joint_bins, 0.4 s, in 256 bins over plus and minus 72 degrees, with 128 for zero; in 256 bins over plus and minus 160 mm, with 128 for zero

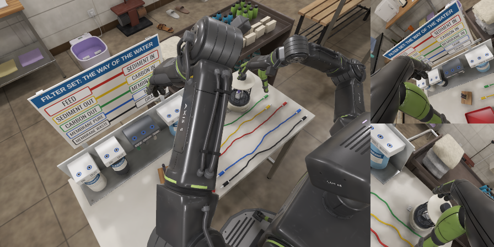R joints 89 70 -52 121 80 -97 46, 421 -302 283, 0 0 -100, 100 0 0, 96, tips 15 -12 123, 21 106 124, 4 106 125, -13 107 122, -28 104 102. L joints 151 20 -96 71 111 -99 51, 419 83 543, 0 0 -100, -100 0 0, 96, tips 15 12 123, 20 -106 124, 4 -93 125, -13 -99 122, -28 -102 103. Torso joints 354. Base. Camera 147 321 947, 43 -39 -82, -74 -67 -7

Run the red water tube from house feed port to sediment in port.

128 128 128 128 128 128 128 255 128 128 128 128 128 128 128 128 128 128 128 128 128 128 128 128 128 128 128 128 128 128 190 128 128 128 126 128 128 129 153 97 130 161 89 133 171 93 128 128 128 128
